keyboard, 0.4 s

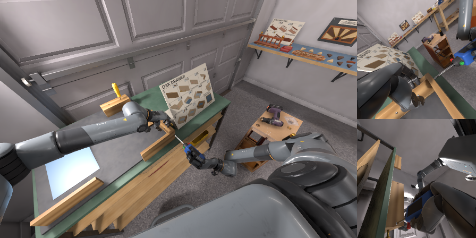R 68 599 288, -70 -8 71, -58 -51 -63, 36, tips 10 19 122, 25 68 124, 6 75 125, -14 65 121. L -85 537 418, 8 100 5, -76 9 -64, 30, tips 17 -24 123, 26 -70 125, 6 -71 125, -15 -70 121. Base. Camera 636, 0 75 66, 100 0 0

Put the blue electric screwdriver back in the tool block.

R> d4 s3 x15 L> z4
